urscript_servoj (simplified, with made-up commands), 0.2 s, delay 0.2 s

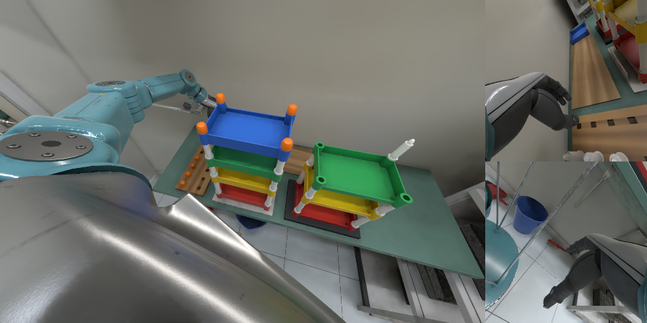R joints -16 29 -54 66 -90 -23 119, 129 -223 600, 4 -4 -100, 92 38 2, 96, tips 15 -12 123, 21 106 124, 4 106 125. L joints 61 62 -70 50 125 -60 -73, 499 494 963, -1 -7 -100, -73 68 -4, 34, tips 15 -22 124, 22 -71 125, 4 -71 125. Torso joints 411. Base. Head 38 53. Camera 95 46 1459, 47 37 -80, 62 -79 0
right: servoj([-0.2772, 0.5143, -0.9341, 1.1438, -1.5767, -0.4033, 2.0851])
right: rq_move(0)
right: set_thumb([0.015, -0.012, 0.123])
right: set_index([0.021, 0.106, 0.124])
right: set_middle([0.004, 0.106, 0.125])
left: servoj([1.0629, 1.0890, -1.2172, 0.8653, 2.1852, -1.0448, -1.2753])
left: rq_move(165)
left: set_thumb([0.015, -0.022, 0.124])
left: set_index([0.022, -0.071, 0.125])
left: set_middle([0.004, -0.071, 0.125])
set_torso([0.411])
set_base([0.000, 0.000, 0.0000])
set_head([0.6661, 0.9278])

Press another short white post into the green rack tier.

right: servoj([-0.2762, 0.5137, -0.9344, 1.1426, -1.5768, -0.4027, 2.0855])
left: servoj([0.8637, 1.2776, -1.1625, 1.0162, 2.2939, -0.9555, -1.4079])
left: rq_move(166)
left: set_thumb([0.015, -0.021, 0.124])
